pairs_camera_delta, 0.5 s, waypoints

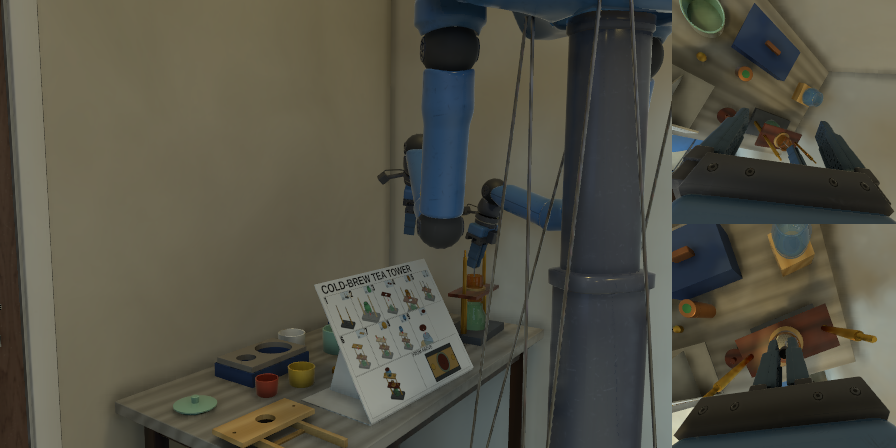R 409 114 1785, -20 93 31, 72 -8 69, 13. L 211 -12 1670, -1 82 58, 23 -56 79, 94. Base. Camera 531, 0 -99 -11

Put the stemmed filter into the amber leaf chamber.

R: position x=+0 y=+19 z=+1 rotation rx=+0.1 ry=+0.0 rz=+0.0 grip=-7 | L: position x=+0 y=+0 z=+0 | base forward=+0 left=+0 turn_left=+0.0
